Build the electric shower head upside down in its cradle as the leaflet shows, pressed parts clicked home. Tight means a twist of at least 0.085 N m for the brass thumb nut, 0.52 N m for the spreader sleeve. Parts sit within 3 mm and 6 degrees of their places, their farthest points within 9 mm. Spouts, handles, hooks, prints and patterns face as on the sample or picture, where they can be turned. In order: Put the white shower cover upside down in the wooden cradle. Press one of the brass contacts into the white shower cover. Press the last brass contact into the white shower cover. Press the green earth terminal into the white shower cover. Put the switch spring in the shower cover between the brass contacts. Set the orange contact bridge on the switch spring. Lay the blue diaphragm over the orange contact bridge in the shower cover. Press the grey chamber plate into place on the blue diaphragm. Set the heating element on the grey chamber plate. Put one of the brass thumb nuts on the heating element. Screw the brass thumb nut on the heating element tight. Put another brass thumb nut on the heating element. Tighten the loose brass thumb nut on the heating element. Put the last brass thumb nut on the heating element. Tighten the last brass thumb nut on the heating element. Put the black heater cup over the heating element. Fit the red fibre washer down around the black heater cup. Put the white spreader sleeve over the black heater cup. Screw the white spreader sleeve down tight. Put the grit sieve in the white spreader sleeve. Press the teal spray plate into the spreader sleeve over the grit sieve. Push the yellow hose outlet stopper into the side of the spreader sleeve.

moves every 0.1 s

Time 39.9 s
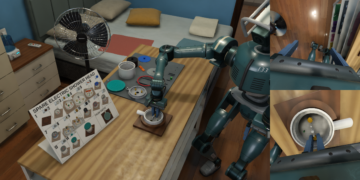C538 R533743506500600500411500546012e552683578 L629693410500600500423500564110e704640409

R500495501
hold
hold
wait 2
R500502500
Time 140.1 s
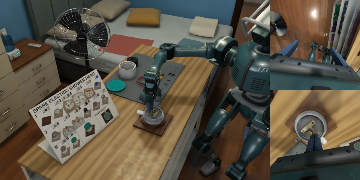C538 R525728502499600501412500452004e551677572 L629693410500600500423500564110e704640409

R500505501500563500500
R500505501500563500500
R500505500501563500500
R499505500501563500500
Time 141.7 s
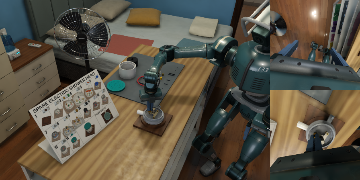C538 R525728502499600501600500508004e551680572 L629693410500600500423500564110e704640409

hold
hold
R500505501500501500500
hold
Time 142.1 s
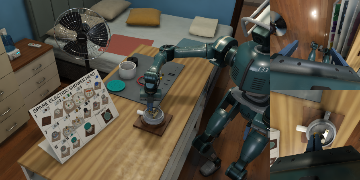C538 R525728502500600501600501495004e551680572 L629693410500600500423500564110e704640409

hold
R500501501
R500498501501497500500
R499498501501476500500
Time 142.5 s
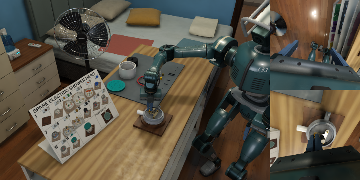C538 R525727503500600501600500501004e551680572 L629693410500600500423500564110e704640409

R500499500500453499500
R500500500500442499500
R500500499500440499500
R500500500500439500500
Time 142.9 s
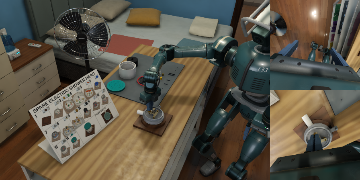C538 R525727502500600502566499575004e551679572 L629693410500600500423500564110e704640409

R500500500500438499500
R500500500500439499500
R500500500500438499500
R500500500499438499500
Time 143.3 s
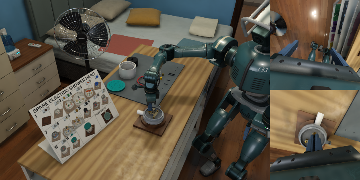C538 R525727503500600502483498599004e551679572 L629693410500600500423500564110e704640409

R500500500500438499500
R500500500500439499500
R500500500500439499500
R500500500500438499500
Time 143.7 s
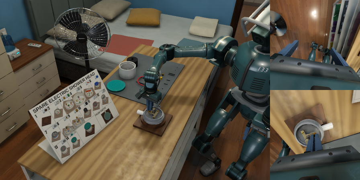C538 R525727503500600502412499548004e551679572 L629693410500600500423500564110e704640409

R500500500500439500500e500494502
R500500500499439499500
R500500500500439499500
R500501500500439499500
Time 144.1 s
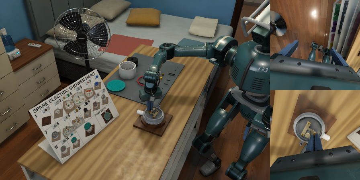C538 R525727503500600501404500473004e551677572 L629693410500600500423500564110e704639409

R500500500500439499500
R500500500500439499500
R500500500500439499500
R500500500500438499500
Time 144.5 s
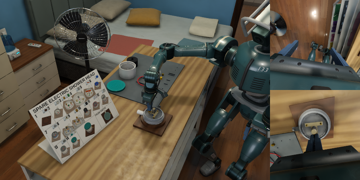C538 R525727503500600501461501408004e551677572 L629693410500600500423500564110e704639409

R500500500500439499500
R500500500500439499500
R500500500500438499500
R500500500500438499500
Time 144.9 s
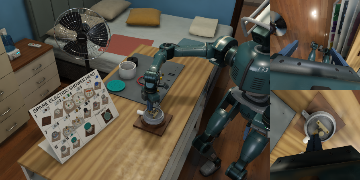C538 R525727503500600501557501418004e551677572 L629693410500600500423500564110e704639409

R500500500500443499500
R500500500500464500500
R500500500500486500500
hold
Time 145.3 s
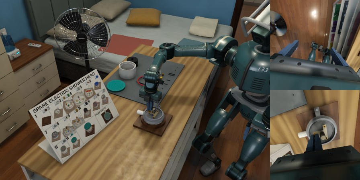C538 R525727503500600501587501450004e551677572 L629693410500600500423500564110e704639409

hold
R500503500
R500506500500504500500
R500505500500524500500
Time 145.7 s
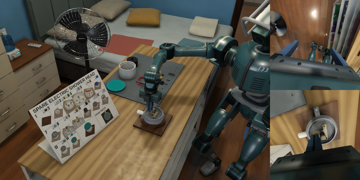C538 R525728503499600501584501445004e551677572 L629693410500600500423500564110e704639409

R500505500500547500500
R500505500500558501500e500501501
R500505500500560501500e500500501
R499505500500561500500
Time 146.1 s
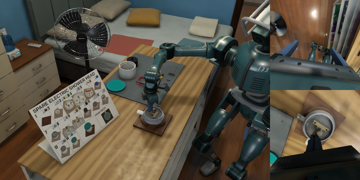C538 R525728502499600501527501404004e551677572 L629693410500600500423500564110e704639409

R499505500500561500500
R499505501501561500500
R499505501501561501500
R499505501501561501500
